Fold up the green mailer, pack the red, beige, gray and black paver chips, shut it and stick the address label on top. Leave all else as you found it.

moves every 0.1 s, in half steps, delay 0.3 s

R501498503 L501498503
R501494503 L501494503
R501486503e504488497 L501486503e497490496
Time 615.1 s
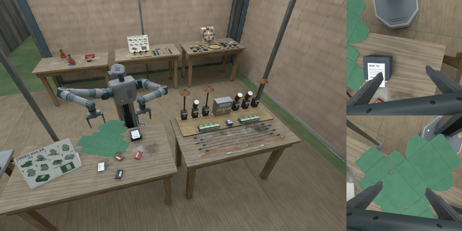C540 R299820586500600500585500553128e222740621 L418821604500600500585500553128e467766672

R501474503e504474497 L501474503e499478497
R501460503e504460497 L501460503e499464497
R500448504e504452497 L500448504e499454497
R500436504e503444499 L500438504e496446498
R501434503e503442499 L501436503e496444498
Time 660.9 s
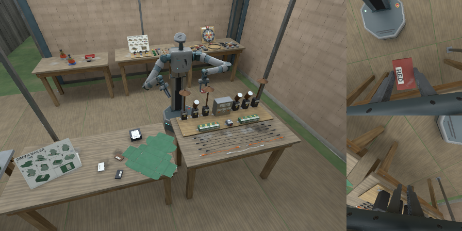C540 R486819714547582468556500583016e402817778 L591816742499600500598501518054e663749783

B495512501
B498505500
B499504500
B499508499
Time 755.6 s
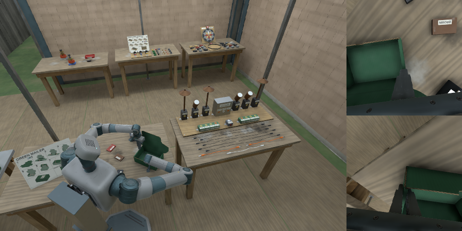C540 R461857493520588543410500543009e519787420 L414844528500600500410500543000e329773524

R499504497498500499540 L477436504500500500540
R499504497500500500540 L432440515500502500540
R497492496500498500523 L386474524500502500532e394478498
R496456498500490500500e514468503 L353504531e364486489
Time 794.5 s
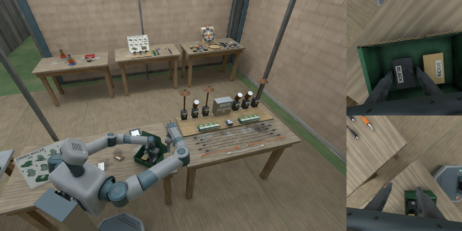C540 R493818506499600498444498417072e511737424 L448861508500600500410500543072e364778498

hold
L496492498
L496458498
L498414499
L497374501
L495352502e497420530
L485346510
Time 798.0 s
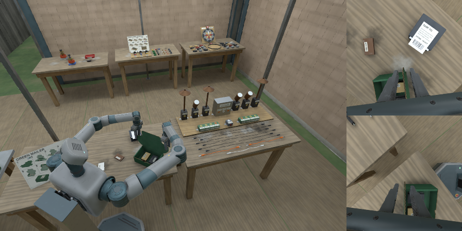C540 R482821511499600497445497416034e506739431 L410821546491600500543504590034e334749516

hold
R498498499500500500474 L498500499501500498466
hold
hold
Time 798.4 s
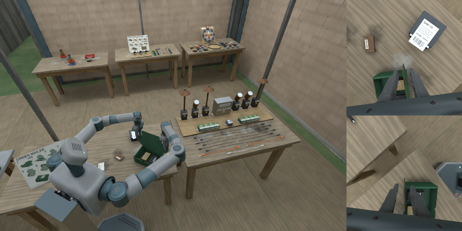C540 R480821512499600497445497416034e505739433 L411820545490600499543505590034e337750515

hold
L496498498500500500500
hold
hold
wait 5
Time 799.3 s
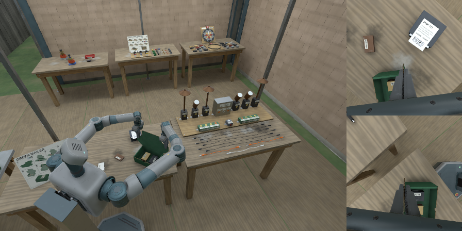C540 R480821512498600497445496416006e505739433 L411821545491600500543504590002e337750516

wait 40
R497496496500504500500 L496498498500496500500
R495496493500522500500e499496502 L494498490502478501500e503494499
R489496487501548498500e502492496 L490496481504452502500e496496500
R480496478502576496497e507492492 L489496466504424500500
R471496470503598495500e511496488 L492498457504404500500
R465498469503610495505 L498498451504392500500
R459498471502616496500e503494495 L504498452504386500500e500508500
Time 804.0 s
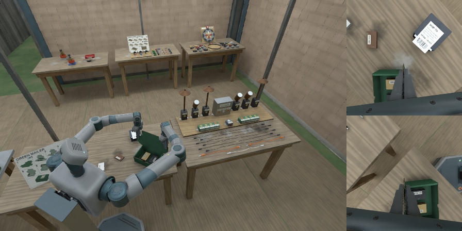C540 R479820511498600497432497427007e505738432 L410821543491600499527503596002e336749516

R454500479503618499500e495494504 L510500453505384498500e498524499
R448500487503620499500e489494512 L518500455504384497500e504526497
R447500496504616500500e486498517 L524500461502388496500e509524496
R453500502504608500497e484500521 L527500467502394496500e514514496
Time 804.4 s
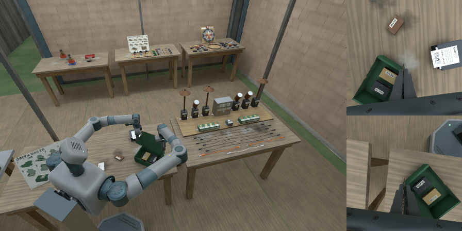C540 R475820507500600500403500475007e508737429 L410821536492600497472500596002e333750516

R463504498510584499500 L521504470509418491500e498514499
R477508487519554494505 L507508472518446487500
R483520472532528488500 L491520467534472480500
R478530461544512483500 L481530460548488476500
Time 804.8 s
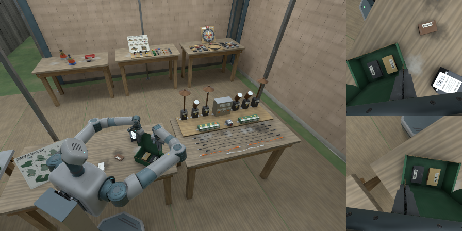C540 R465821506501600502409500542003e506736431 L414821529496600496419500558002e333753516

R478538453549504477500 L477540455557496472500
R478544456552500476500 L478546458559500471500
R481542464548500479500 L481544464553500474500
R485538473542500482500 L486538472542500478500
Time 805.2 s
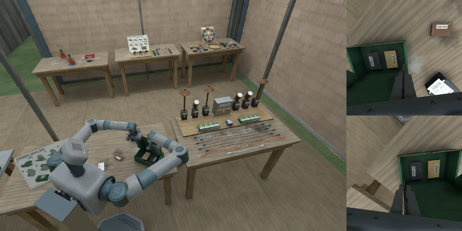C540 R462825502511597522422495562007e509736427 L414825523509598518407501537002e325756517

R489524483527502488500e498544499 L491526479527500485500
R493512492e494520506
hold
R498498499500500500500
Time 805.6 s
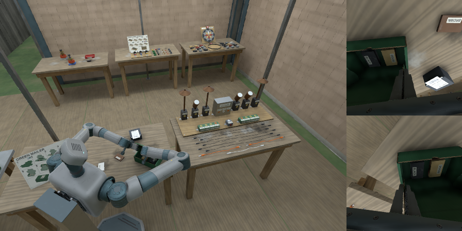C540 R459832496523584548421487559007e512746423 L411832518523584549407504537002e317765515

hold
hold
R498498499500500500533
hold
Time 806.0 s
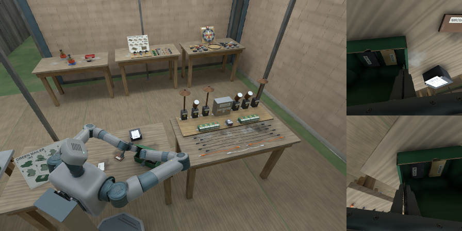C540 R458833495524582551421486559007e512748423 L411833517524582552407504537002e317768515

hold
hold
hold
R488480475498498499500
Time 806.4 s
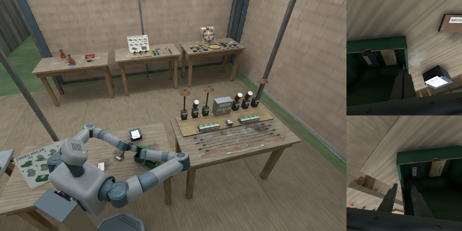C540 R458833495524582551420486559040e512748423 L411833517524582552407504537002e317768515

R474454444496492498500
R461444426489466496500e518448476
R459452425475432491500e526424462 Le496498500
R458466431465406490500e522406460
R456472435460394489500e515400465
R453468444460392489500
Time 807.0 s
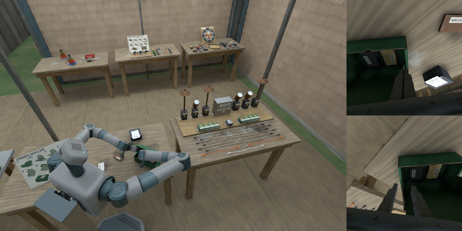C540 R455829490523583551419487557040e513744421 L411833517524582552407504537002e317768515

R451462457462394490500
R452456471462398490500
R454454484465402490500
R456454496465404490500
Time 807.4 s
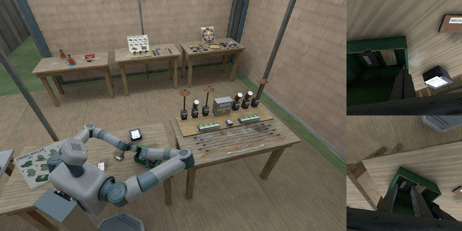C540 R448823478503591540400500508040e516728415 L411833517524582552407504537002e317768515

R462460511465404490500e449486568
R464468524466406491500e443508578
R468478537472424493500e443520578
R472484546480446496500e443514571
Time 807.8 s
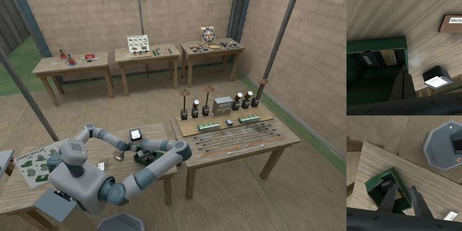C540 R440815473491599514418501443040e510714421 L411833517524582552407504537002e317768515

R486494547490470497500e459514550
R499506538e476516530
R505516521e492518514
R503524504e498518508
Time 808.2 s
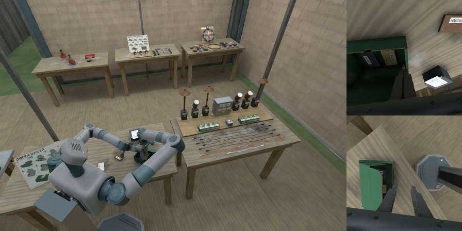C540 R435811479494600492453491412040e500715433 L411833517524582552407504537002e317768515

R495528488e499520506
R493534480e499520506
R494530483
hold
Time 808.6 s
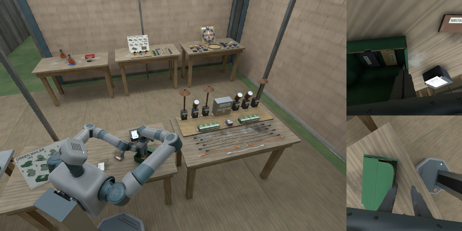C540 R434812484495599490459489410039e497717437 L411833517524582552407504538002e317768515

hold
hold
hold
L499500497496500500540
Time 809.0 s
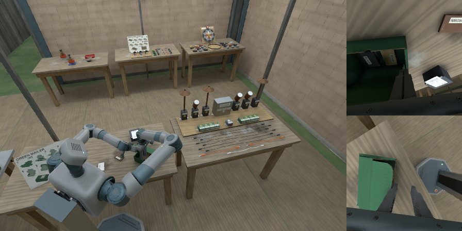C540 R433817482496600491459490409039e497719438 L411833517524582552407504537002e317768515

L499500497496500500540
L501498498497500501540
L500498500498500499530
hold
hold
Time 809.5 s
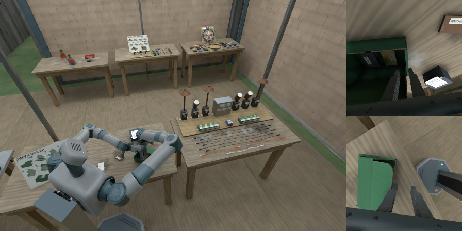C540 R433817482496600491459490409039e497719438 L411834517524582551407504537040e317768515

L485486494500500500500
L454460479
L418440482497500501500e429460509
L383440504495500502500e385446505
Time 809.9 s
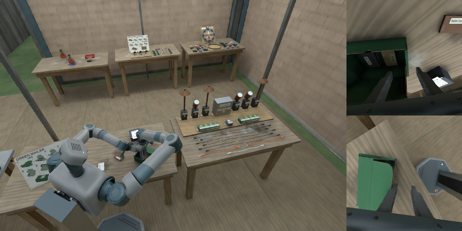C540 R433817482496600491459490409040e497719438 L411834517525582551407504538070e317769515

L389452544487502507500
L429466587476502514500
L492478610464504519500
L550494608459504521500
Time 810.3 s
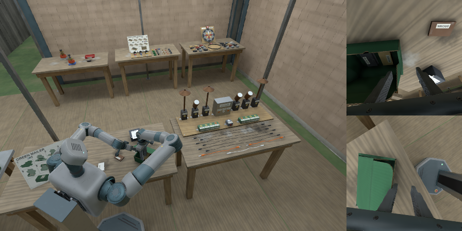C540 R433817482496600491459490409039e497719438 L400826515525583550408505538070e306763516

L589506588460504519500
L607518559464502519500
L614526538467502518500e663504498
L614534517470504518500e671508487
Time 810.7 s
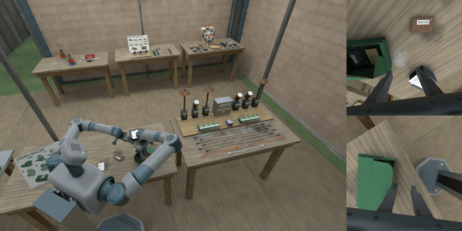C540 R433817481496600491458490410039e498719437 L394822532517593534408502539070e298753517

L611536506472504514500
L608540498474502513500
L618550494484502509500
L629562486
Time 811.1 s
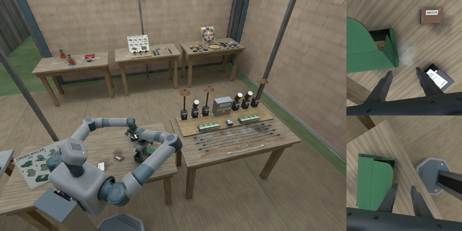C540 R433817482496600491459490410039e497719438 L413826541506599512408501540070e325753517

L624576470
R499502497 L607584454
R498516492 L575580447
R493532484 L546566450
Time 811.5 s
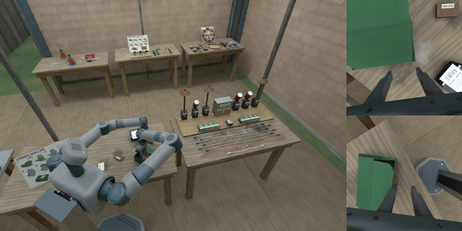C540 R433817482496600491459490409039e497719438 L433834541500600499409501542070e354757509

R492550482502500501500 L519542465
R493562487505500498500 L506518481
R499572497516500491500e496532511 L499506490500500500500
R506578510528500486500e492528514
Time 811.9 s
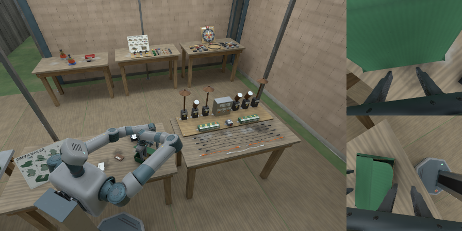C540 R433819480496600491459490409039e497720438 L449847533500600499409500542070e372765498

R508572518534500484500
R507562520534500484500
R506540515524500490500
hold
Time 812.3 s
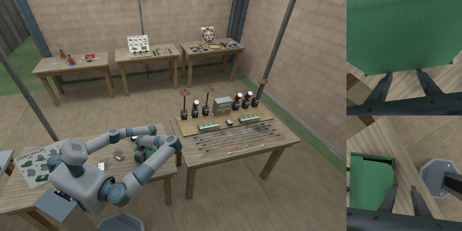C540 R432830479500600500459500409039e497725440 L450850532501600501409500541070e373766497

R499506502
hold
hold
L498466499e510478499
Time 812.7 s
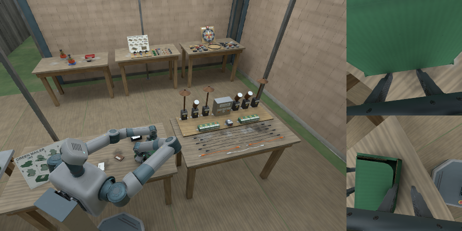C540 R434838482507599516460517410039e496729441 L450850531500600500409500541070e373766497

L498434499e507458508
L490406481
L477404455
L469426437
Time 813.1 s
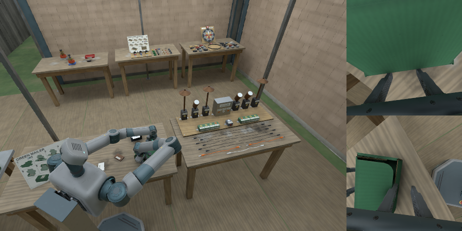C540 R434838482507598516460517410040e496729442 L450849531500600500409500541070e373766497

R498502499501500498500 L468452434
R507516513512500495500 L473480449
R517534532524500490500 L483496468497498501500
R521544541530500487500 L491506484
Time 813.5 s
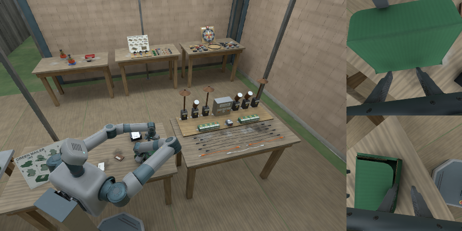C540 R434838482507599516460517410040e496729441 L449835527500600501409500542070e365757504

R517546539527500488500 L495508488
R513538530518500492500 L495510488
R508534518e491530509 L493510487
R503530511505500498500 L494512485
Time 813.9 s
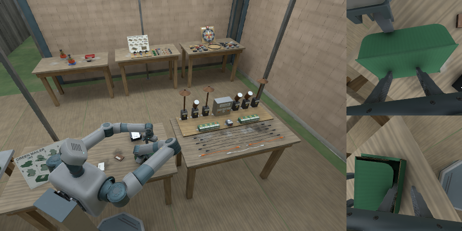C540 R436843486512596526461529413039e495734442 L445832519500600500409500541070e360757506

R502530505 L494514485
R501532503 L493516484
R502534505 L493516484
R503536506 L493518484
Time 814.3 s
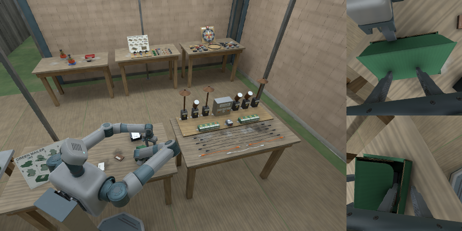C540 R438850490515593534462537415039e494740444 L444833518500600500409500541070e360758506

R502534508 L494518485
R502524505 L493520487
R501510503 L493520487
R497488496 L495522488
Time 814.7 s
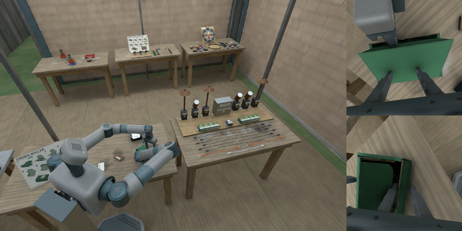C540 R438855491515593535462538415039e493745444 L444835517500600500409500541070e359759507

R493466487 L495524488
R488440480e505454498 L494522490
R486418472 L496524491
R483406468 L496526491
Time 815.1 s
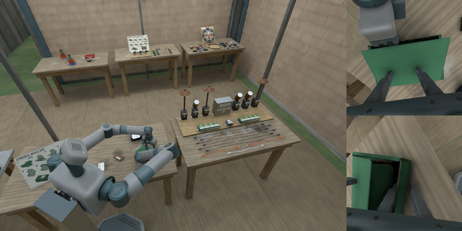C540 R438859492515593535462538415039e493747444 L443838516500600500409500541070e358761506

R484406466 L495526493
R488428475 L495530493
R493458487 L497534494
L497526496
